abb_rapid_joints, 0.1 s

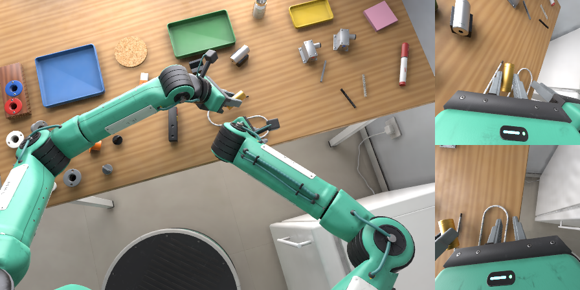R joints 74 16 -98 93 46 -91 -65, 623 -48 35, 43 -27 -86, -54 -84 0, 24. L joints 42 26 -47 89 -120 60 18, 687 61 51, 35 -59 -73, -45 -79 42, 24. Torso joints 646. Camera 359 -42 1023, 19 9 -98, 42 -91 0
T_ROB_R: MoveAbsJ [74.1,16.4,-98.1,92.9,45.6,-90.6,-65.4], vmax, fine, tool0;
T_ROB_R: g_MoveTo 24.3;
T_ROB_L: MoveAbsJ [42.2,26.3,-47.3,88.9,-119.5,60.2,17.7], vmax, fine, tool0;
T_ROB_L: g_MoveTo 24.4;
Set_torso [645.8];

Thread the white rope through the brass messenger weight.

T_ROB_R: MoveAbsJ [73.2,16.0,-98.7,91.2,44.5,-89.1,-65.7], vmax, fine, tool0;
T_ROB_L: MoveAbsJ [40.7,25.5,-44.6,86.6,-114.9,57.5,17.4], vmax, fine, tool0;
T_ROB_L: g_MoveTo 1.0;
